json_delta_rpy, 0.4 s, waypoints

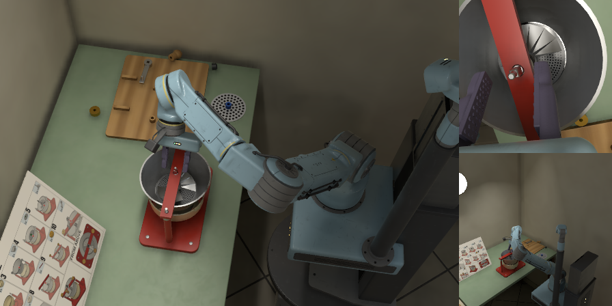R 528 158 208, 3 50 -87, 100 -8 -1, 42. Base. Camera 324 932 1473, 4 -55 -84, -99 -13 4

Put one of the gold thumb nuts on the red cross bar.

{"arm": {"position": {"x": 36.6, "y": -32.7, "z": 22.1}, "rotation": {"roll": -2.5, "pitch": 0.1, "yaw": -28.0}}, "base": {"forward": 0.0, "left": 0.1, "turn_left": 0.0}}
